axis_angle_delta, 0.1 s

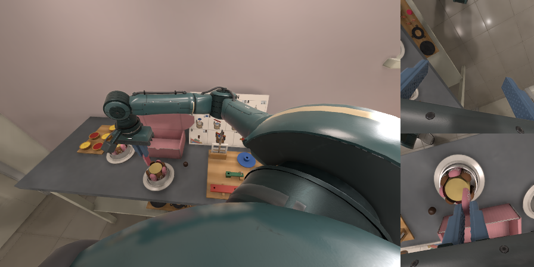R 457 -110 175, -1 -1 -100, 75 66 -1, 10. L 300 230 386, 0 0 -100, 0 100 0, 110. Base. Head -43 45. Camera 89 -56 579, 52 -49 -70, -69 -73 0

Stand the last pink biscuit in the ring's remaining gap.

right position: 1.0 0.9 -0.5; rotation: 0.18 -0.17 -0.97 2.1; gripper: 0.7
left position: 0.0 0.0 0.0
base: 0.0 0.0 0.0
